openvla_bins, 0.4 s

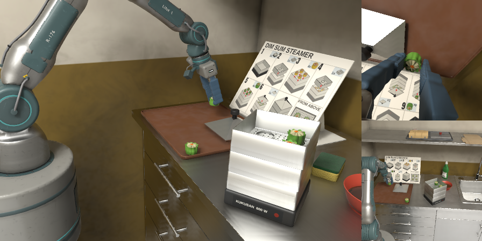R 118 -83 1188, 30 83 46, -34 -36 87, 35. Camera 446, 2 -93 -37

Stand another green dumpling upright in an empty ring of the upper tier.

136 122 51 129 160 136 99
